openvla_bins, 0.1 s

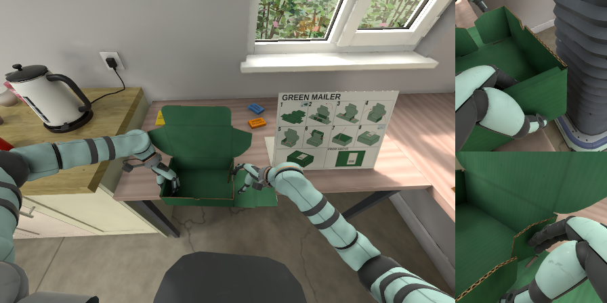R 33 108 598, -57 62 54, -25 -75 61, 65, tips 12 0 104, 17 78 106, 3 78 105. L -215 150 603, -9 93 35, -100 -9 -4, 4, tips 12 -32 104, 16 -48 104, 3 -49 105. Base. Head 4 46. Camera 1406, -1 -63 -78

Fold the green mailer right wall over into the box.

147 133 125 129 127 132 206 128 128 128 129 128 127 128 128 128 128 128 128 128 128 128 0 128 128 128 128 128 128 128 128 128 128 128 128 128 128
